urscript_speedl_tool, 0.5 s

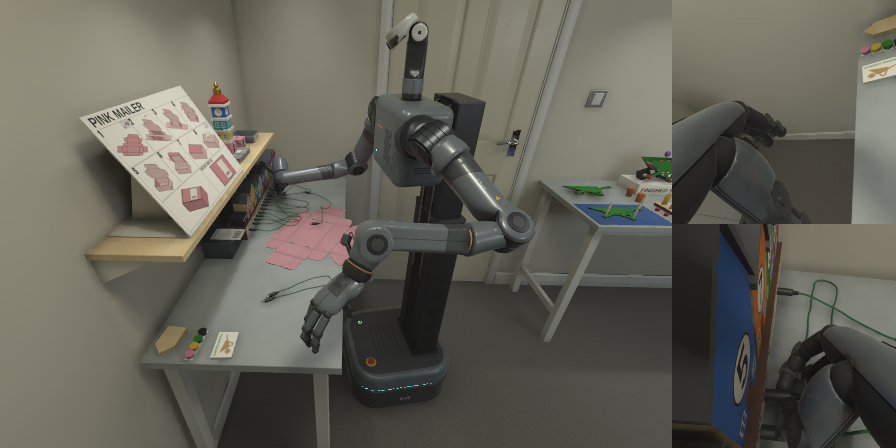R -332 719 1513, -49 87 -3, 30 20 93, 0, tips 13 36 107, 25 56 110, 6 45 64, -14 43 57. L -16 568 514, 0 100 0, 80 0 59, 96, tips 17 13 122, 29 -106 123, 6 -107 125, -18 -107 121. Base. Camera 743, 0 51 86, 100 0 0

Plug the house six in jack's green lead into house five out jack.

speedl(in_tool([-0.008, 0.011, -0.005, 0.00, 0.00, 0.00]), a=5) # right
rq_move(255) # right
set_thumb([0.004, 0.021, -0.016]) # right
set_index([-0.002, -0.019, -0.021]) # right
set_middle([0.000, 0.000, 0.000]) # right
set_ring([0.000, 0.000, 0.000]) # right
speedl(in_tool([0.001, 0.000, 0.000, 0.00, 0.00, 0.00]), a=5) # left
rq_move(0) # left
set_thumb([0.000, 0.000, 0.000]) # left
set_index([0.000, 0.000, 0.000]) # left
set_middle([0.000, 0.000, 0.000]) # left
set_ring([0.000, 0.000, 0.000]) # left
set_base([0.000, 0.000, 0.005])
